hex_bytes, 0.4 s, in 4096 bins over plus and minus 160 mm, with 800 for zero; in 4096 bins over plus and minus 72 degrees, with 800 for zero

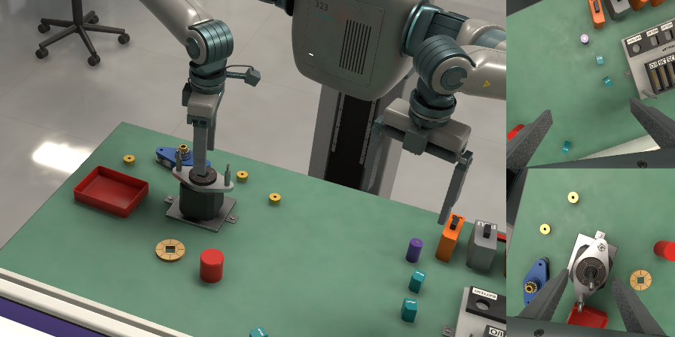R -29 906 1185, 0 100 0, -16 0 -99, 72. L 319 786 946, -1 100 0, 83 0 -56, 128. Camera 1051, 5 62 79, 100 -8 0

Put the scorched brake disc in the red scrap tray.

7F480A99B8008008007068007FF800800800800000
